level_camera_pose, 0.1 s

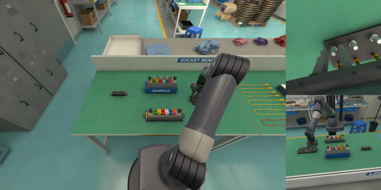R 408 672 529, 0 100 -1, 100 0 -1, 25. Base. Head 0 52. Camera 713, 0 78 62, 100 0 0
R602668382500600499600500499025 B500500500 E500500

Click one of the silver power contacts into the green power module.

R602668382500600500600500499000
